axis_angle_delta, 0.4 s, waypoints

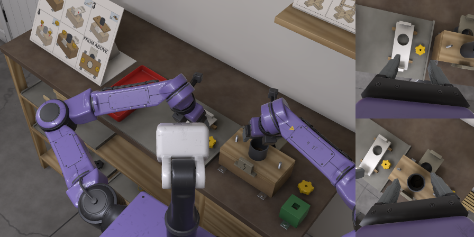R 543 64 158, 36 29 -89, 64 -77 0, 80. L 486 258 145, 40 -4 -91, -9 -100 0, 74. Base. Camera -338 -262 1199, 56 39 -73, 58 -81 1

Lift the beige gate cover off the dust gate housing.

right position: 0.0 0.0 -2.0; rotation: 0.21 -0.50 0.84 0.2
left position: 0.0 0.0 0.0; rotation: -0.21 0.57 0.80 0.1
base: 0.0 0.0 0.0
